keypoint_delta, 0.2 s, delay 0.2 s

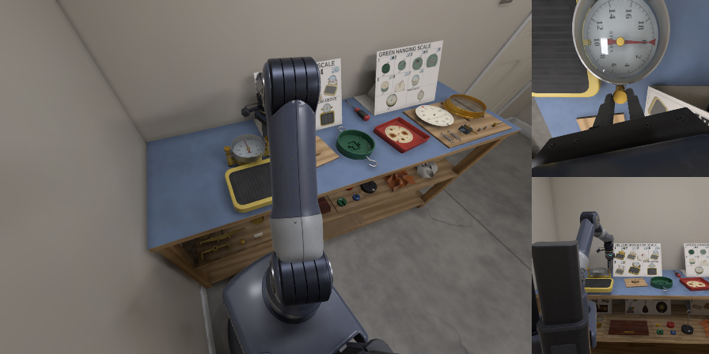R 8 565 649, 1 100 -1, -60 1 80, 24. Base. Camera 675, 0 79 61, 100 0 0

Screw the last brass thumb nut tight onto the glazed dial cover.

R499501499465499500538499503 B500500500
